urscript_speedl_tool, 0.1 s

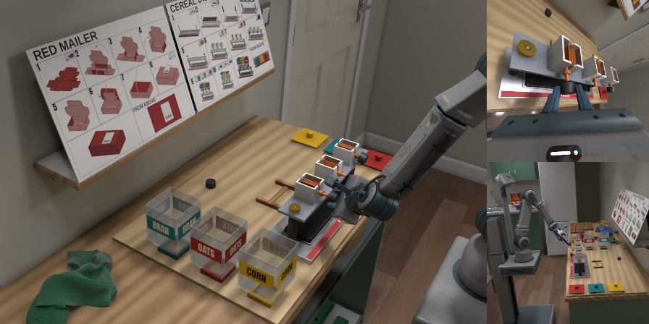R 265 792 1090, -21 56 80, 39 -71 60, 31. Base. Camera 967, 2 54 84, 100 -4 0

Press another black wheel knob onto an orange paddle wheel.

speedl(in_tool([0.038, 0.002, 0.022, 0.00, 0.00, 0.00]), a=5)
rq_move(255)
set_base([0.000, 0.000, 0.00])
